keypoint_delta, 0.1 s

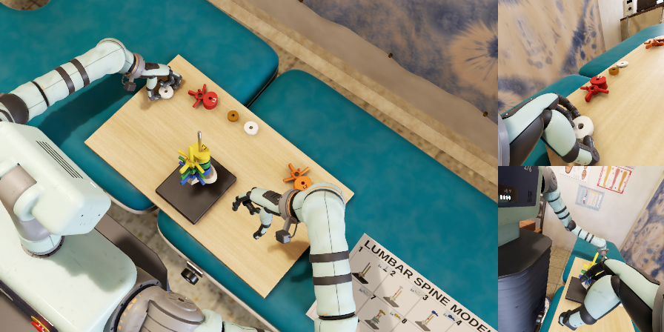R 54 1324 431, -38 88 -28, -60 0 80, 39, tips 13 4 105, 13 75 105, 5 36 63. L -142 1599 864, 24 90 -36, -83 1 -56, 21, tips 14 -15 90, 14 -61 92, 5 -36 59. Camera 2339, 4 92 38, 100 -4 0

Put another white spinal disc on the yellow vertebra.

R499500499501500501501500501t500500500i500500500m500500500 L501474498501499503495499496t499500500i501503499m500500500
